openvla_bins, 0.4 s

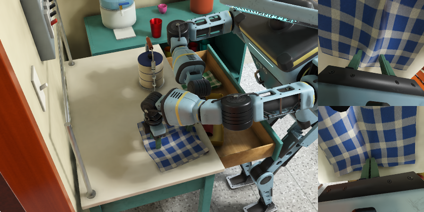R 125 91 1330, -13 75 65, -35 -65 68, 2. L -15 143 1293, 3 73 69, 39 62 -68, 50. Base. Camera 1145, -3 -72 -69

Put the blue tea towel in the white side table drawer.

128 128 128 128 128 128 8 128 132 132 128 128 128 116 128 128 128
